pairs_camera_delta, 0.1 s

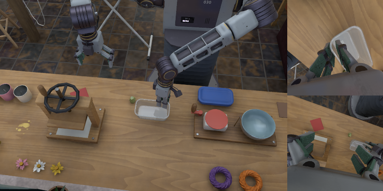R -191 -138 1009, 4 53 85, 99 9 -10, 112. L 91 33 1163, 0 61 80, -38 74 -56, 15. Camera 1913, -3 -53 -84

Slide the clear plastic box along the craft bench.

R: position x=+0 y=+0 z=+0 rotation rx=-0.1 ry=-0.1 rz=+0.0 | L: position x=-2 y=-10 z=+11 rotation rx=+0.8 ry=-0.5 rz=-0.8 grip=-15
